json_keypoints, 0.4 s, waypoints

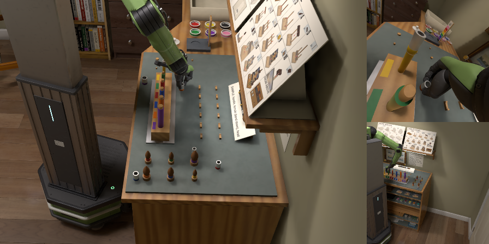R 147 -467 860, 0 0 -100, 100 -10 0, 15, tips 15 31 124, 24 61 126, 6 62 126, -10 40 64. Base. Camera -1166 -861 1972, 69 20 -70, 31 -95 4
{"arm": {"points": [147.9, -466.8, 980.2, 129.8, -465.1, 860.3, 165.1, -468.5, 860.1], "thumb": [14.7, 30.9, 124.3], "index": [23.7, 60.8, 125.8], "middle": [6.4, 61.9, 125.6], "ring": [-10.2, 40.2, 64.3]}, "base": [0.0, 0.0, 0.000]}

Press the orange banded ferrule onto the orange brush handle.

{"arm": {"points": [147.9, -466.9, 980.2, 137.3, -465.9, 860.3, 157.6, -467.8, 860.2], "thumb": [16.1, 40.0, 121.5], "index": [22.7, 54.9, 123.9], "middle": [6.3, 57.1, 123.6], "ring": [-10.2, 40.2, 61.3]}}
